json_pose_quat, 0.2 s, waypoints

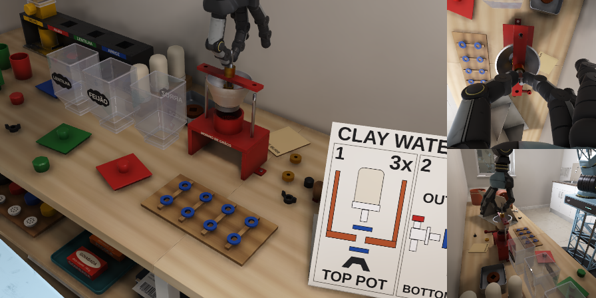R 768 137 278, 7 0 -100, 99 8 7, 2, tips 0 -16 175, 30 98 175, 0 10 178, -30 94 176. Camera 22 -457 728, 62 51 -59, 64 -76 2
{"arm": {"position": [0.768, 0.137, 0.278], "rotation": [0.027, 0.678, 0.734, 0.026], "gripper": 0.002, "thumb": [0.000, -0.016, 0.175], "index": [0.030, 0.098, 0.175], "middle": [0.000, 0.010, 0.178], "ring": [-0.030, 0.094, 0.176]}}

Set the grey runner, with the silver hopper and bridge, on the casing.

{"arm": {"position": [0.768, 0.136, 0.278], "rotation": [0.026, 0.678, 0.734, 0.028], "gripper": 0.000, "thumb": [0.000, 0.009, 0.162], "index": [0.030, 0.099, 0.175], "middle": [0.000, -0.031, 0.151]}}
